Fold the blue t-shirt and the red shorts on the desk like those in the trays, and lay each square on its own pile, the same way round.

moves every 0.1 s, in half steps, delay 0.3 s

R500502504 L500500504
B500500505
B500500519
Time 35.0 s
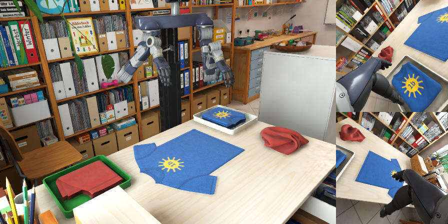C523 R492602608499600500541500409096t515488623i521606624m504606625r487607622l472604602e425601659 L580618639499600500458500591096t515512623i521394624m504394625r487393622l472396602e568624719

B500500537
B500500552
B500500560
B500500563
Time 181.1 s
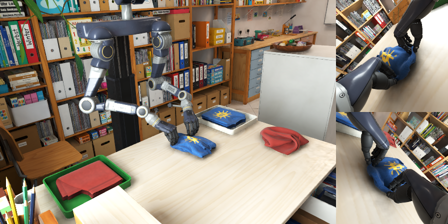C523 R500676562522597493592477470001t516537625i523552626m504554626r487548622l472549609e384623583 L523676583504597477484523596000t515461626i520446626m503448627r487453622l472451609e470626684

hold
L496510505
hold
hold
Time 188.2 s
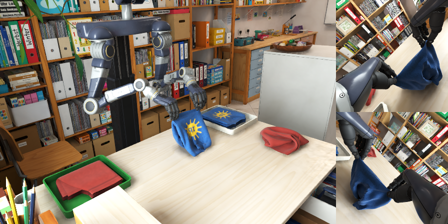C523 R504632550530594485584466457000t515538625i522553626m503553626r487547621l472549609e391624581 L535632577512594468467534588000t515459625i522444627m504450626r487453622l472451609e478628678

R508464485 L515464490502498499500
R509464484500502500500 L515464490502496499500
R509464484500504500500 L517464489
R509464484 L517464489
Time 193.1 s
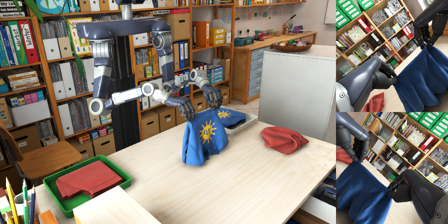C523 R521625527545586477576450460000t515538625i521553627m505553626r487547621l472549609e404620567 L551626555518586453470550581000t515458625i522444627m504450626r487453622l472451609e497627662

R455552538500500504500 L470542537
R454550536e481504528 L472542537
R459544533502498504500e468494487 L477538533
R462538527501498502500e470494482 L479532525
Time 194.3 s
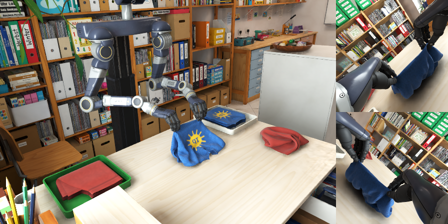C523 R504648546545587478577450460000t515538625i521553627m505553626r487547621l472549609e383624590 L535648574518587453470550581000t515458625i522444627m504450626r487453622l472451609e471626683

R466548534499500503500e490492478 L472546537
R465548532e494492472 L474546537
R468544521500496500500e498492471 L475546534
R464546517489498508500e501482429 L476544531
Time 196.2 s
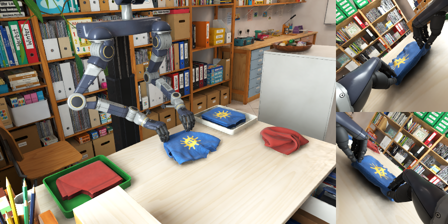C523 R490671561544587477577450459000t515538625i521553627m505553626r487547621l472549609e374611565 L520671590517587453470550581000t515458625i522444627m504450626r487453622l472451609e462619701

R491504509500500504500t500480500i499518499m500513499r501517500l501515499 L498504508t499525500i500486498m500481500r501486500l501486500
R493504513m500510499r501509498l501507499 L495504507t500517500i500489499r501492499l501492499
R495502512502500504500t500495500i500505499l501504499 L497504506503500501500t500505500i500496500m500497500r501494499l501495499
R493502508503500505500 L498502508503498501500
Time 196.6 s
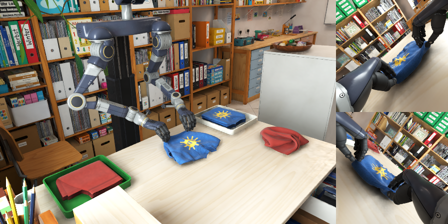C523 R490671561544587477577450459012t515535624i521561626m504563626r486563623l471566610e374611565 L521671590517587455469548582011t515464624i521438626m504438626r486438623l471435610e461619700

R493502508i500499500 L498502508503498501500l501498500
R493500504502500504500 L498502508504500503500
R493496504503502505500 L496498509504498503500
R492492502503502505500 L495494512504498503500
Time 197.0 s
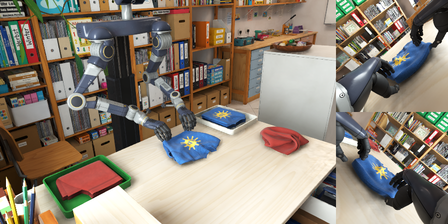C523 R489670562541588478578453458037t515521624i521573625m504573625r487572621l472575609e374611565 L520671591517588457468547583037t515479624i521427625m504427626r488428622l472426609e460618700

R489486501500504504500e508502498 L493490513505498502500
R488484502501504506500e507502496 L494486514505498502500
R488484504504504507500e509502495 L496484514506498503500
R489482501504504507500e512500489 L499482512507496505500
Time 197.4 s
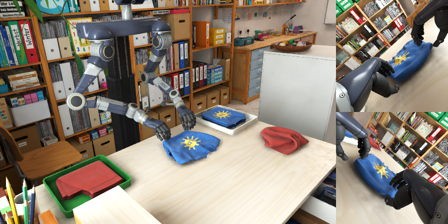C523 R488669563538590480579457456036t515521624i521572626m504573625r487572621l472575609e374610564 L520670592516590460466543584037t515479624i521427625m504427626r488427622l473425609e456618698

R494480497505504509500e518500483 L505480504509496504500
R500480491506504511500 L509478500509496504500
R506478486506504511500 L516474496509496504500
R510474481506506511500 L520474491510494506500
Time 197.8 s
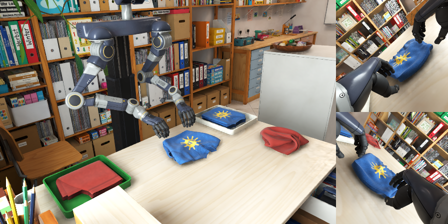C523 R486665563533592481579462453036t515521624i521572626m504573625r487572621l472575609e372609563 L519666595515593465463538585037t515479624i521427625m504427626r488427622l473425609e451616695

R514474475506506511500 L525472487512494505500
R517474473507506512500 L529472482512494505500
R520476469507506512500 L531476481513494507500
R521480471507506512500 L531478481513494507500
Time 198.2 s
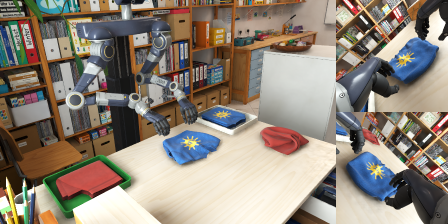C523 R487660559525596484580470448036t515521624i521572626m504573625r487572621l472575609e376608560 L523660593512595473459530586037t515479624i521427625m504427626r488427622l473425609e450618688

R521488471507506510500 L528484480510496506500
R519492472507506510500 L525490480510496506500
R517496473506504511500 L525496482510494506500
R518500474505504509500 L525500482509494504500
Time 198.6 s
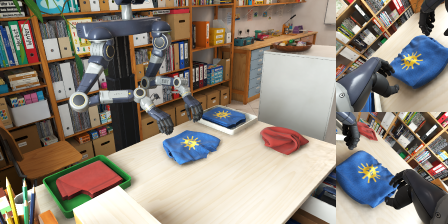C523 R492654552515598489580481443036t515521624i521572626m504573625r487572621l472575609e383608555 L530654589509598483454519587037t515479624i521427625m504427626r488427622l473425609e461624681

R518502474506506508500 L522502481507496505500
R518504474506506508500 L522502481508496507500
R518504474506504508500e555476466 L524502481508496507500
R517504473505504509500 L524502481509496504500
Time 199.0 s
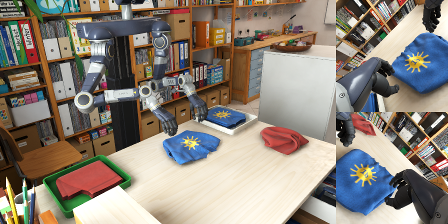C523 R497653546508599494579490440036t515521624i521572626m504573625r487572621l472575609e391607550 L536653584506599492449510586037t515479624i521427625m504427626r488427622l473425609e477628677

R517504473505504509500 L524504481509496504500
R518504474506504508500 L524506481508496507500
R520506473506506508500 L524506481508496507500
R520508473506506508500 L524506481507496505500
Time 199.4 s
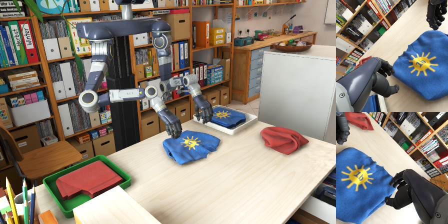C523 R501653539501600499577498436036t515521624i521572626m504573625r487572621l472575609e399604546 L541653580501600499446502584037t515479624i521427625m504427626r488427622l473425609e492628672

R520508473506504508500 L525508480507496505500
R519508472506504506500 L525510480507496505500
R520510473506504506500e559474484 L524512481507496505500e570466453
R522512473506504506500e563472487 L523512479507496505500
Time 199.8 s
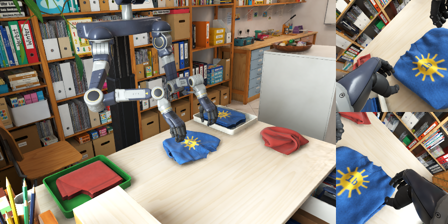C523 R506654533495600504574507433036t515521624i521572626m504573625r487572621l472575609e406601542 L547654575496600505443494582037t515479624i521427625m504427626r488427622l473425609e504625666

R522514473506504506500 L525514480507496505500
R522516473506504506500 L524516478507496505500
R519518472506504506500 L524518478507496505500
R518518474506504506500 L523518479505498504500
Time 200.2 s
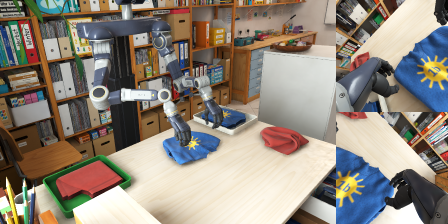C523 R510656527491599509572513432036t515521624i521572626m504573625r487572621l472575609e414597540 L552656571492599510441487580037t515479624i521427625m504427626r488427622l473425609e514621660

R510512485 L512512489
L502506499500500500500
hold
hold
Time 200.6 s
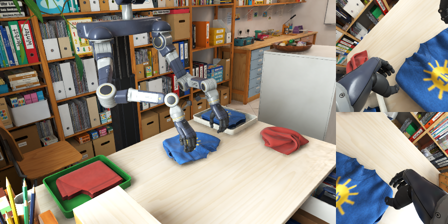C523 R516660520486598515569521430036t515521624i521572626m504573625r487572621l472575609e423595539 L559660564487598516440479577037t515479624i521427625m504427626r488427622l473425609e521616653

R497506504501502502500t500503500i500497500m500497500r500497500l500497500 L497504504502498499500t500497500i500503500m500503500r500503500l500503500
R501510502502502504500t500507499i500496499m500499500 L500510500503494501500t500493499i500504499m500503499
R503512501502504504500t500503500i500498500m500498500 L502514495504492503500t500497500i500503500m500503500
R503514501502506504500t500507499i500496500 L501514493504490503500t500493498i500504499m500503499r500501500
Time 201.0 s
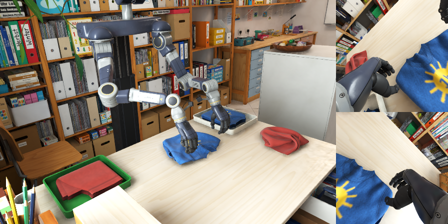C523 R517660519486598515569521430036t515521624i521572626m504573625r487572621l472575609e424594540 L559660564487598516439479577037t515479624i521427625m504427626r488427622l473425609e521616652

R503516501504506503500t501513497i500492499m500496499 L499516494504488503500t500501500i500500501m500501500
R501518502504506503500t500498500i500501500m500499500 L500520496502490504500i500499500
R498520501502506504500 L501520497501492502500m500499500
R499520503501506502500 L500520500503494501500m500499500
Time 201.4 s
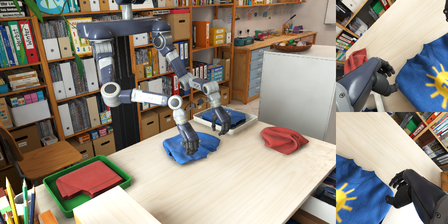C523 R518662519484597517566523428028t515526624i521568625m504570625r487570621l472572609e427594540 L560663562485597518435477572027t515474624i521432625m504431625r488430622l473428609e522614650

R497520504 L497522504503496501500
R493520504500502500500 L496522505500496500500
R493522504500504500500 L497522506
R493522504 L497522506
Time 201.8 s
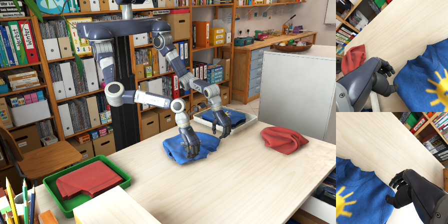C523 R519666518483597520562526426027t515526624i521568625m504569625r487570621l472572609e431594542 L561666561482597518431474568029t515475624i521431625m504431625r488430622l473428609e522613647

R494522506500502500500 L497524506500500500500
R493522504498502501500 L496524505
R491518505 L496520505
R491512505500502500500 L496512505
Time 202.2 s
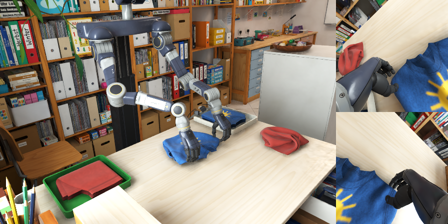C523 R520671518484597521560526424029t515525624i521569625m504569625r487570621l472572609e432596544 L561671560481597518429474566029t515475624i521431625m504431625r488430622l473428609e522613646

L497506506
R495500507
hold
hold
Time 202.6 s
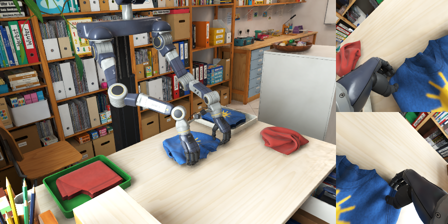C523 R519676518484597521559526423029t515525624i521569625m504569625r487570621l472572609e433597545 L561676560481597518429474566029t515475624i521431625m504431625r488430622l473428609e521614646

Ri501501500
hold
L496500505
L497498504
Ri500502501
L496500505
hold
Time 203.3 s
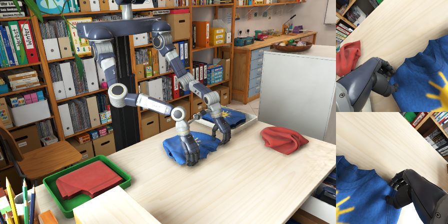C523 R519676517485597521558526423029t515525624i521568625m504569625r487570621l472572609e433597545 L561676560481597518429474566029t515475624i521431625m504431625r488430622l473428609e521614646

R494498510i500503501
hold
Rt500504500i500495500m500496500r500496500l500495500 Lt500496500i500504500m500505500r500505500l500505500
R496500509 L497502504499500498500
R498500508498498501500i500494499m500496500r500496500l500495500 L499502503m500505500r500505500l500505500
R497500506497498499500t500503500i500495500m500496500r500496500l500495500 L499502503499500498500t500497500i500504500m500505500r500505500l500505500
Rt500503500i500496500m500496500r500496500l500495500 L498502505499500498500t500497500m500505500r500505500l500505500
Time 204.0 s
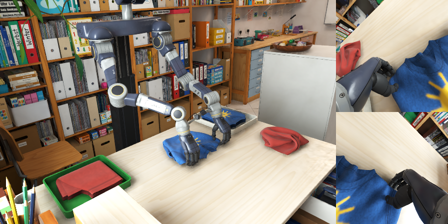C523 R519676517485597521558526423028t515525624i521568626m504568625r487569621l472571609e433597545 L561676560481597518429474566028t515474624i521432625m504432625r488431622l472429609e521613646

R497498506499498498500t500503500i500496500m500496500r500496500l500495500 L497502506499500498500t500497500i500504500m500505500r500505500l500505500
Rt500503500i500495500m500496500r500496500l500495500 L497502504499500498500t500497500i500504500m500505500r500505500l500506500
R497498506t499503500m500496500r500496500l500495500 Lt500496500i500504500m500505500r500505500l500506500
R497498506499500498500t499504500i500495500m500495500r500495500l501495500 L497500504499502498500t500496500i500504500m500505500r500505500l500506500
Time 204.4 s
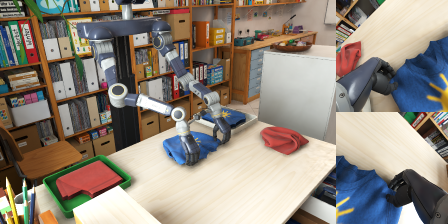C523 R520677517485597519558525423017t515530624i521560625m504563625r487563621l472564609e433597545 L561676560482597517429475566017t515470624i521437625m504439625r488438622l472436609e521614646

R495498507t500504500i500495500m500495500r500495500l501495500 Lt500496500i500504500m500505500r500505500l500506500
Rt500504500i500495500m500495500r500495500l500495500 L497502506t500496500i500504500m500505500r500505500l500506500
Rt500504500i500495499m500495500r500495500l500495500 Lt500496500i500505500m500505500r500505500l501506500
R495498507498498501500t500504500i500495499m500495500r500495500l500495500 Lt500495500i500505500m500505500r500505500
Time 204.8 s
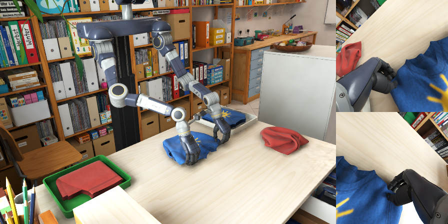C523 R520677517486597519559524423008t515533624i521555625m504558625r487558621l472558609e433597545 L561676559483597516429477566008t515466624i521442625m504445625r488444622l472444609e521614646

Rt500505500m500495500r500495500 Lt500495500i500505500m500504500
Rt500506500m500495500r500496500 Lt500495500i500505499
Rt500507500r500497500 Lt499495500i500505499
Rm500498499 Lt500494500
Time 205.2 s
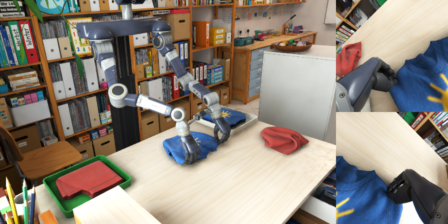C523 R520677517486597519559523423000t515537624i521550625m504552625r487552622l472552609e433598546 L562677559483597516429477566000t515462624i521446625m504450626r488450622l472450610e521614646

Rt502516494i499492497m500494497 Lt500494499i499503499
Rt503528488i498486494m501491495 Lt501485494i498508497m501504497
Rt504535481i497482491m501488493 Lt503472488i498516493m501508496
Rt505534482 Lt504464482i498521490m501510494
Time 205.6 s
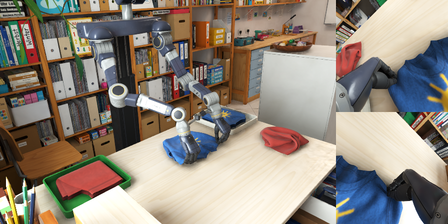C523 R520677517486597518559523423000t515538626i522548625m504550627r487547622l472549609e434598546 L561677559483597516429477566000t515459626i522449626m504452626r488453622l473452610e521614646

Lt505466483m501509495
hold
hold
hold
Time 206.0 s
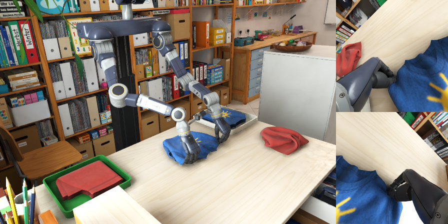C523 R520677517486597518559523423000t515541625i521548625m508549627r487547622l472549609e434598546 L562677559483597516429477566000t514455625i518448626m504454625r488453622l473452610e521614646

hold
R495486507499500498500t503530485i498487493m497490494r500502500l499502501e531484504 L497490504499500498500t505474487i498519491m502505496r500498500l499498500
R495476507498500496500t501511494i500502500m496501498r500507500l498510501 L497480504498500496500t503494496i500504497m501494499r499493501l496489501
R496472505496500497500t500489499i501517501m498515499r499517501l499517501 L497478504495500496500t502517501i501487499m501480501r499482500l498481501
R494478506496498497500t501481501i500519501m499517500r500519501l500518500 L497480506t501522501i499486499m500480501r500479500l501478500
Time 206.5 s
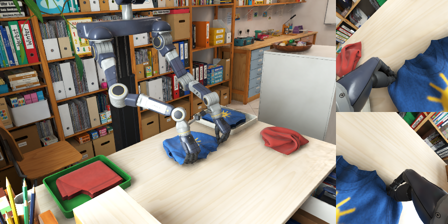C523 R520677517486597518559523423000t516541625i521547625m508550627r487547622l472549609e434598546 L562677559483597516429477566000t513452624i521448626m503454625r488453622l473452610e521614646

R494484506496498497500t500477501i501517500m500514499r501513500l501511499 L497486506498500496500i499485500m500483501l502486499
R493490504496500497500t500488501i499510500m499510500r501508499l501507499 L496490505497502495500t500514500m501491500r501492500
R493494504496500497500t500496500r500505499l501505499 L496496505495502496500t500507500l501498499
R494496506495500498500 L496498505495500496500i500498500
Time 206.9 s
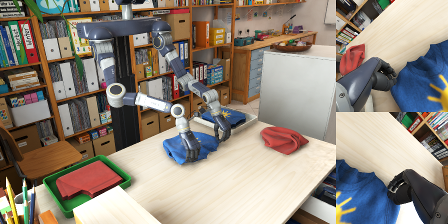C523 R521673517488598516559520422004t515538623i522557626m505558625r487559622l471563610e431596543 L562673559485598513428480566003t515459624i522442625m503442625r487440622l470437611e520615648

R493498508494500497500t500501500r500502500 L494498506495500496500
R491498509494500497500 L492500506497500495500
R490500507495500496500 L492500506497500495500
R492500506495500496500 L493500504495502496500
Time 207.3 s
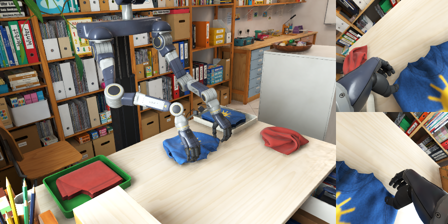C523 R521670517490599513560516422034t515522625i521571626m504571625r487571621l472573609e429597543 L562671559489599510427485567033t515477624i521429626m504429625r488428622l472427609e519616649

R492500506 L494502506496502497500
R492502506497498499500 L495502507498500496500
R492504506497498499500 L495502507498500496500
R492504506497500499500 L494504506
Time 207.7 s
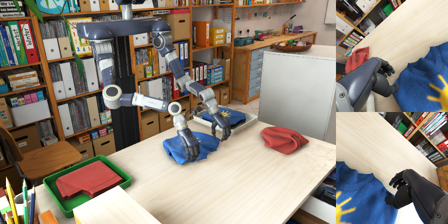C523 R520670518494599509560511421034t515522625i521571626m504572625r488572621l472574609e426598543 L561670559492599508427489567034t515478624i521429626m504429625r488428622l473426609e518618651

R494506506 L496508505
R494510506 L496510505499500498500
R494512506 L497512506
R494514506 L497516506
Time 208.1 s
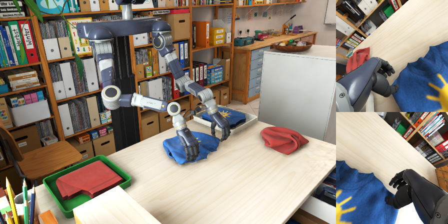C523 R520670518495600507561508421034t515522625i521571626m504572625r488572621l472574609e425599543 L561671559494600506427492568034t515478624i521429626m504429625r488428622l473426609e516619653

R494516506 L497518506
R492520506 L496518505
R492520506497500499500 L496520505
R494518506 L496520505
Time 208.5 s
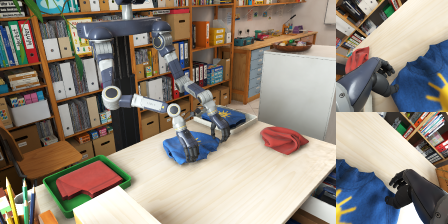C523 R520673518495600506561508421034t515522625i521571626m504572625r488572621l472574609e426600544 L561673560495600505427493567034t515478624i521429626m504429625r488428622l473426609e516619653

R493512504e537488505 L496512505
hold
hold
R494506506
